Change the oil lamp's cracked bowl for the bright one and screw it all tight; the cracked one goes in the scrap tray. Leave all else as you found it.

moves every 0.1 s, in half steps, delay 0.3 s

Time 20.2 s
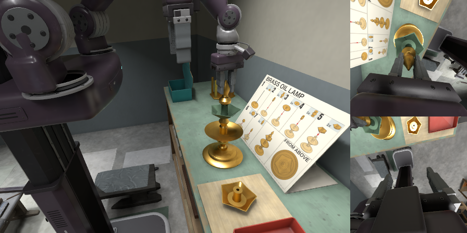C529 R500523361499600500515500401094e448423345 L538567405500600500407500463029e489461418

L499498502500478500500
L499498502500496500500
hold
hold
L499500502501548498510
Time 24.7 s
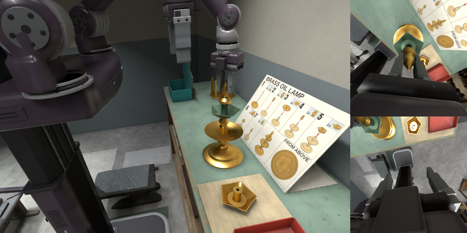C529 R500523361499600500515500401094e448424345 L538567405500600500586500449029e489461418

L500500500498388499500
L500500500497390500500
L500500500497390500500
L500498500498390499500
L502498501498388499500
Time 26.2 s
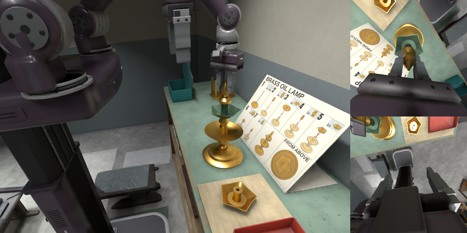C529 R500523361499600500515500401094e448424345 L538567405500600501415499552029e489461418

L499498504498390499500
L499498504498390499500
L499498504498390499500
L498498503500396500500
L498498503500434500500
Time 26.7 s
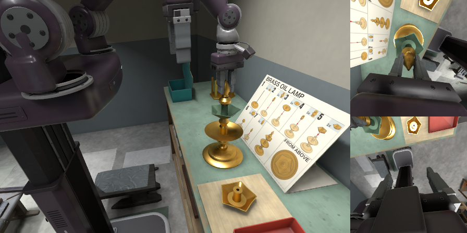C529 R500523361499600500515500401094e448424345 L538567405500600500412500453029e489461418

hold
hold
hold
L498500503501546498510
L498500503501592498500
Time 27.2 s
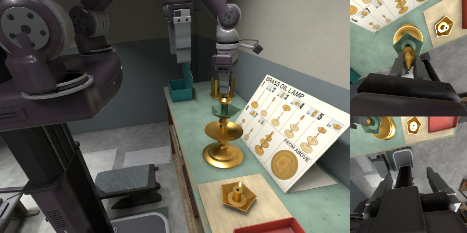C529 R500523361499600500515500401094e448424344 L538567405500600500454500411029e488461418

L498500503500612500500
L499498502500612500500
L497498500501610498500
L497498500501612498500
L497498500500612500500
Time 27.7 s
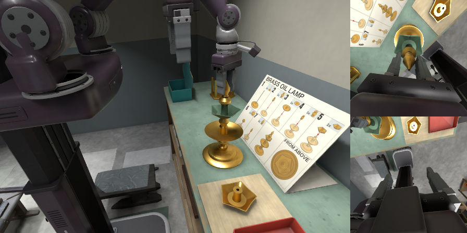C529 R500523362499600500515500401094e448424345 L538567406500600500410500457039e489461418

L497498500500610500500
L497498500501610498500
L497498500501610498500
L497498500502610501500
L497498500502612501500
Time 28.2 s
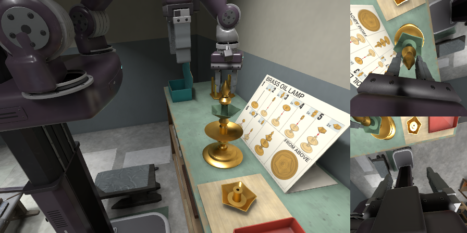C529 R500523361499600500515500401094e448424344 L538567405501600500417501556039e488461418

L497498500501610498500
L499498502501610498500
L499498502500610500500
L497498500500610500500
L497498500501612498500
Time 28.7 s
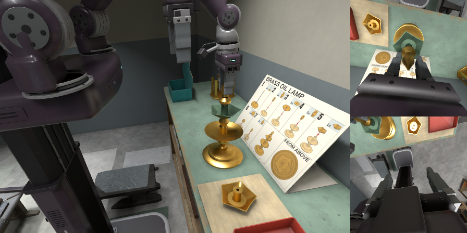C529 R500523361499600500515500401094e448424344 L538567405501600500507500600039e488461418

L497498500501610498500
L498498499501610498500
L499498502501612498500
L499498502503612500500
L497498500503612500500
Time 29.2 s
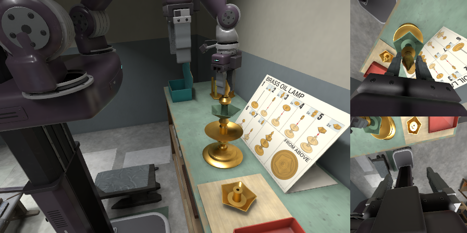C529 R500523361499600500515500401094e448424344 L538567405500600500589500545039e488461418

L497498500500608500500
L497498500500610500500
L497498500500610500500
L497500500501610498500
L497500500501612498500
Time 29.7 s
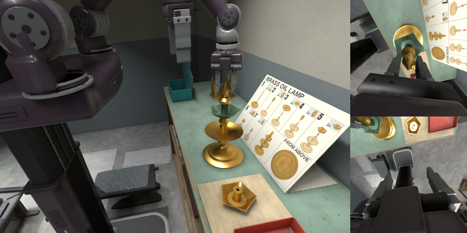C529 R500523361499600500515500401094e448424344 L538567405500600500589500454039e488461418

L497498500500602500500
L497498500500562500500
L499498502500522500500
hold
hold
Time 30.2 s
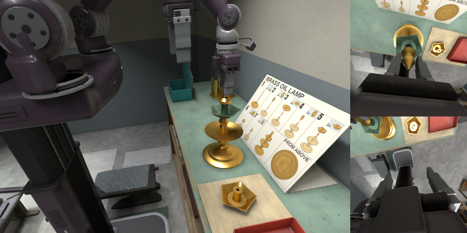C529 R500523361499600500515500401094e448424344 L538567405500600500501500400039e488461418

L494498501498454499461
L494498501498406499500
L496498499500390500500
L496498499499390502500
L496498499499388502500
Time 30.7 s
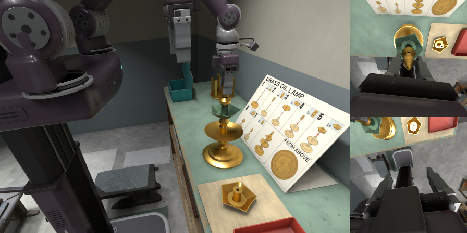C529 R500523361499600500515500401094e448424344 L538567405501600500520499402029e488461418

L496498499499388502500
L496498499500390500500
L497498500499390502500
L497498500497390500500
L497498500497388500500
